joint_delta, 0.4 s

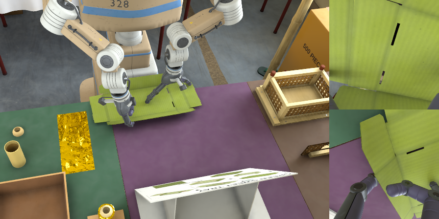R joints 106 6 -122 67 -49 25 0, 514 -89 33, 9 25 -96, -93 36 1, 0, tips 0 -2 147, 0 11 108. L joints 102 4 -111 91 -69 8 -75, 385 91 -4, 0 -1 -100, 31 -95 1, 126, tips 0 102 126, 0 -102 129. Torso joints 390. Base. Camera 1236 -272 1123, -55 23 -80, 25 96 11

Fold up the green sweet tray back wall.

R533552541637475445555500t500504498i500500501 L494485491477497506496500t500500501i500503502 B500500500
